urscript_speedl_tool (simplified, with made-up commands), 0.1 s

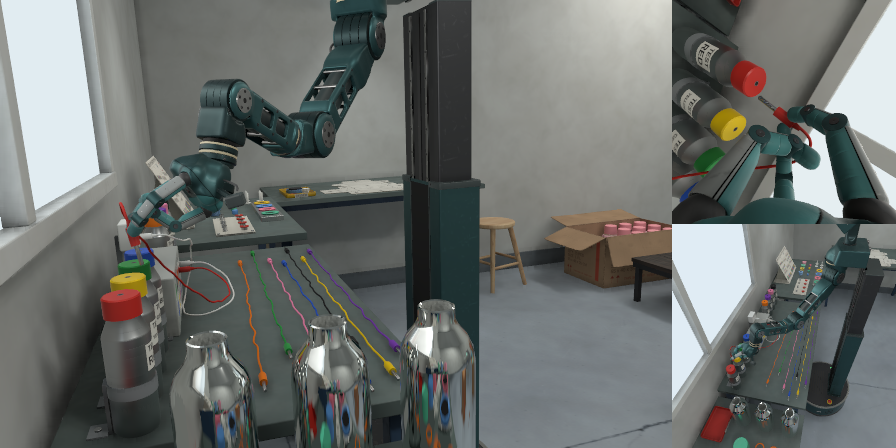R -293 154 770, -70 53 -48, -54 -83 -13, 21, tips 0 30 106, 12 7 152, -12 7 151. Base. Camera 447, -1 20 98, 100 5 0

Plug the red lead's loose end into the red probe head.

speedl(in_tool([0.020, -0.015, 0.074, -0.18, 0.04, -0.53]), a=5)
rq_move(244)
set_thumb([0.000, 0.000, 0.000])
set_index([0.000, 0.000, 0.000])
set_middle([0.000, 0.000, 0.000])
set_base([0.000, 0.000, 0.00])
